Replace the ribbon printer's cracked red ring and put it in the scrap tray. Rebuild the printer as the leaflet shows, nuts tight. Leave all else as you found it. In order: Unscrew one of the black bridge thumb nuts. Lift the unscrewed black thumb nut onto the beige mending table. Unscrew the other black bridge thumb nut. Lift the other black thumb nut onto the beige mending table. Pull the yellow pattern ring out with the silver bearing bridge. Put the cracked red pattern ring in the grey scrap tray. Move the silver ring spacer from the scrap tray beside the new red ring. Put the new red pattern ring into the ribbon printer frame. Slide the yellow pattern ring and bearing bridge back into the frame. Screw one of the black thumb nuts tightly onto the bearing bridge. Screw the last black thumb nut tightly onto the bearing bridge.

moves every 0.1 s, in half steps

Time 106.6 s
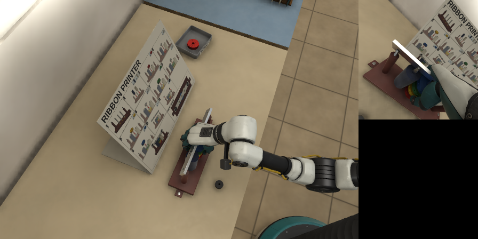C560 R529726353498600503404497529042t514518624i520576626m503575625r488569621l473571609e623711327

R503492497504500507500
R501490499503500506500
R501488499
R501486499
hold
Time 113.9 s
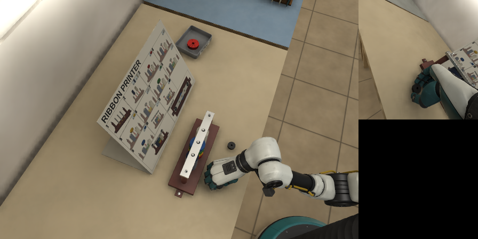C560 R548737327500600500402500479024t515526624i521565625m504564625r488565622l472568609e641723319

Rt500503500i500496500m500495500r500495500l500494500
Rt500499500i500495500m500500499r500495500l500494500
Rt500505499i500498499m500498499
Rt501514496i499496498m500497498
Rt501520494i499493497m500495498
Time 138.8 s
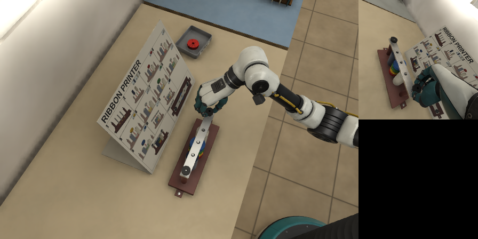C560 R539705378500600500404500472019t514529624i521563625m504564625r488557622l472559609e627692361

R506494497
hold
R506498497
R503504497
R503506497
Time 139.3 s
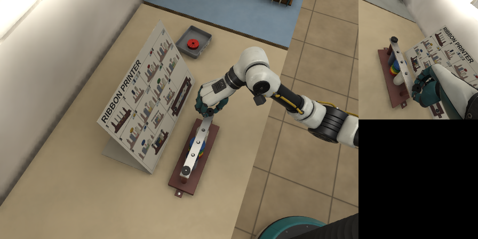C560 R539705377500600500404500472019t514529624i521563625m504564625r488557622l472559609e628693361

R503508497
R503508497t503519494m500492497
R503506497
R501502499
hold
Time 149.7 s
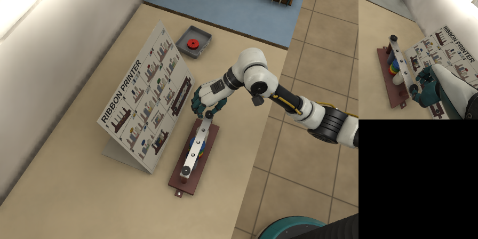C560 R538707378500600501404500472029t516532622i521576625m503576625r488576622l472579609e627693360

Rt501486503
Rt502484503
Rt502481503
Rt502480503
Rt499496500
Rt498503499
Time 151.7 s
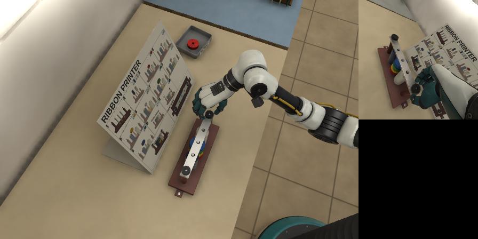C560 R539708378500600500404500472034t515522624i521570625m504571625r488571622l472574609e628694361

R501496499501530501500t500504500i500495500m500495500r500495500l500495500
R503496497501538501500t500504500i500495500m500495500r500495500l500495500
R503498497500540500500t500504500i500495500m500495500r500495500l501495500
R501496496500540500500t500499500i500499500m500495500r500495500l501494500
R501498496500540500500m500495500r500494500l500494500
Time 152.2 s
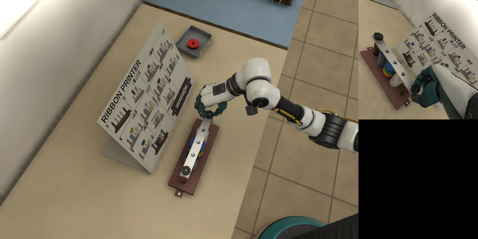C560 R539708378500600500400500499023t514526625i521564626m504563626r488563622l472566609e629698357

R501498499500540500500t501508499i500495499m500498499l500494500
R501498499501538499500t502519495i499490497m500496497
R503496497501538499500t503529490i499485495m500493496
R503496497500540500500t503526491
R501496499500540500500t504520494i499487496m501494498
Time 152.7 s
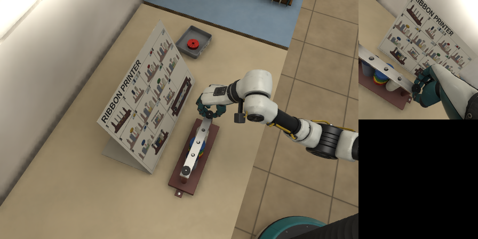C560 R539708377500600500406500533019t512529624i521563625m504562625r488557622l473559609e627702350

R501496499501540499500t506520494
R501496499501540499500t508523492i499486495m501493497
R501496499500538500500t509526491i499485495m500492497
R501496499501528501500t511529489i498484494m500491496
R501496499503520500500i498484494
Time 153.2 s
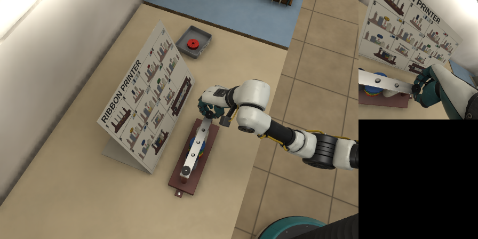C560 R539708378499600500423500564017t509529623i522561625m504562625r488557622l473559609e622703343

R501494499501514499500t513529489
R501494499500514500500
R501496499500514500500
R501496499500514500500t514529489
R501496499500514500500
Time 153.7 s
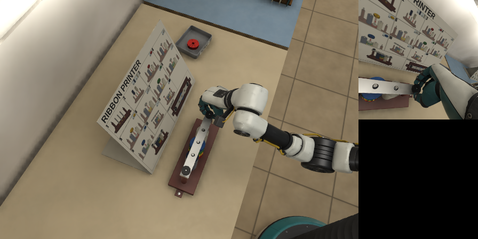C560 R539708378500600500431500573017t509529623i522562625m504562625r488557622l473559609e620703340

R501496499500514500500t515529489
R501494499500514500500
R501496499500514500500t516529488m500492497
R501496499501514499500
R503496497500498500500t517530488
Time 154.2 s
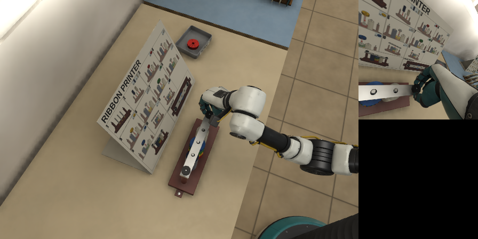C560 R539708378500600500440500580017t510529623i522562625m504562625r488557622l473559609e619702337

hold
R501496499t517529488i498483493
hold
hold
Rt514524492i498486495m500494498
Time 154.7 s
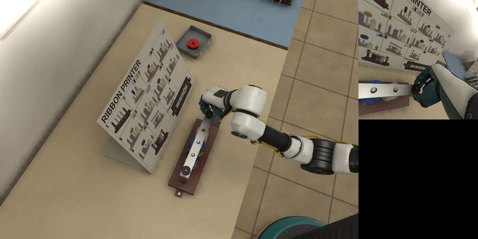C560 R539708378500600500437500578018t511529624i521562625m504562625r488557622l473559609e619702338

Rt506509498i499494498m500498499
Rt500499500i500501500m500501500r500501500l500501500
R500492497t500497500i501503500m500503500r500503500l500503500
R501472496t501496500i501505500m500505500r500506500l500506500
R506452497500498500500t503487500i500515500m500515500r500518500l500516500
R515448493500484500500t504481500i499520500m500520500r500523500l499523501
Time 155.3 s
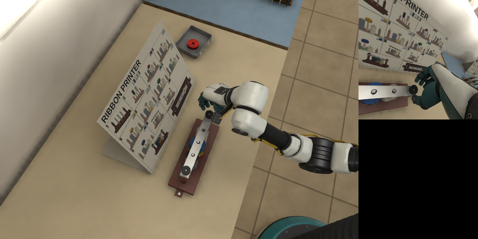C560 R539703377500600500436500577039t512519624i522574626m504573625r488570622l472571610e618701338

R527458489500472500500t503485500i499515500l499520500
R534472485500464500500t502493500r500511499l501511499
R535480486500460500500l501504499
R535484484500458500500r500502500
R534482485500458500500
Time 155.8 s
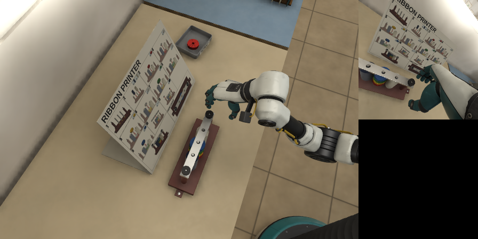C560 R547697374500600500414499552061t515508624i521585625m504585625r488586621l472587609e625702348

R534482485500460500500
R534484485500460500500
R534484485500462500500
R529484487499466499500
R522488488497474500500
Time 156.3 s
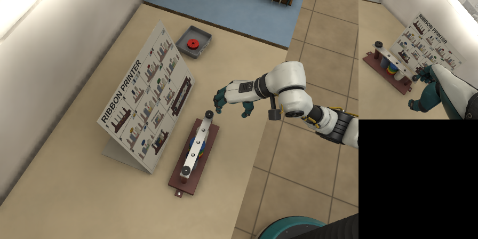C560 R554694371500600501402500521061t515508624i521585625m504585625r488585622l472587609e637699363

R517490491497480500500
hold
R503494497500496500500
hold
hold
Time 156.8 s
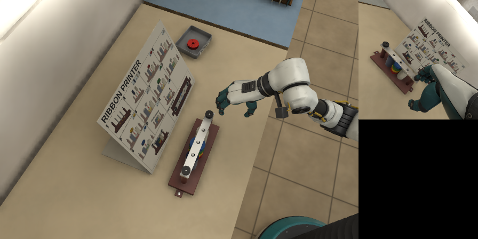C560 R556694371500600500401500514061t515508624i521585625m504585625r488585622l472587609e641697367

hold
hold
hold
hold
hold
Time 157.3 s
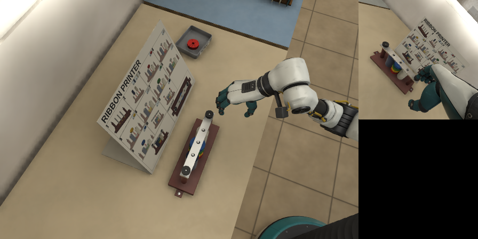C560 R556694371500600500401500515061t515508624i521585625m504585625r488585622l472587609e641697367

hold
hold
hold
hold
hold
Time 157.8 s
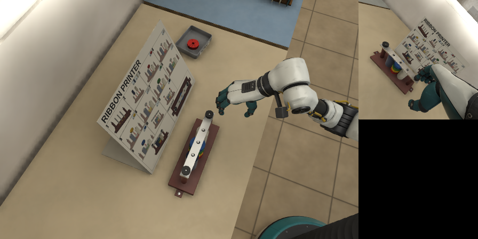C560 R556694371500600500401500515061t515508624i521585625m504585625r488585622l472587609e641697367

done
